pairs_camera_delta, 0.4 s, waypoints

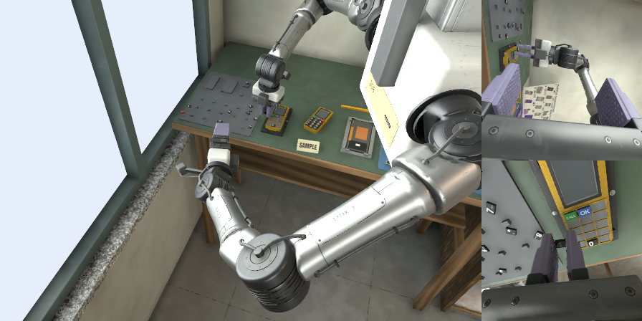R 90 -173 1332, -1 67 75, 87 37 -32, 14. L -48 -51 1047, 9 -74 67, 1 -67 -74, 94. Base. Camera 1787, 1 -67 -74

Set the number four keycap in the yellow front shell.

R: position x=+16 y=+16 z=+2 rotation rx=-0.2 ry=-6.8 rz=-7.4 grip=-4 | L: position x=+0 y=+0 z=+0 rotation rx=+0.2 ry=-0.2 rz=-0.4 | base forward=+0 left=+0 turn_left=+0.0
